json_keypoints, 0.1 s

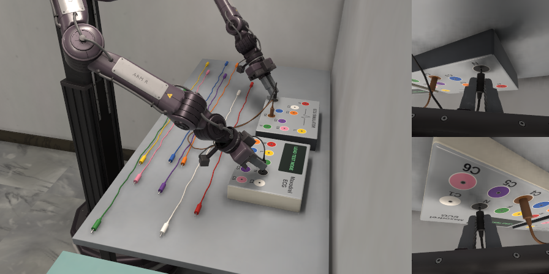R 630 -169 83, 53 48 -70, -68 74 0, 11. L 524 284 84, 66 -25 -70, 36 93 0, 11. Base. Camera 888 -1051 751, -37 76 -54, 90 43 0
{"right": {"points": [566.8, -226.6, 166.7, 641.0, -180.2, 83.0, 619.7, -157.0, 82.9]}, "left": {"points": [444.4, 314.3, 168.8, 529.7, 298.5, 84.4, 518.4, 269.2, 84.3]}, "base": [0.0, 0.0, 0.000]}

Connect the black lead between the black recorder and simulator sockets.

{"right": {"points": [566.8, -226.7, 162.5, 636.6, -176.6, 78.2, 622.8, -161.6, 78.1]}, "left": {"points": [443.8, 313.8, 164.2, 526.8, 292.9, 79.5, 519.4, 273.8, 79.5]}}
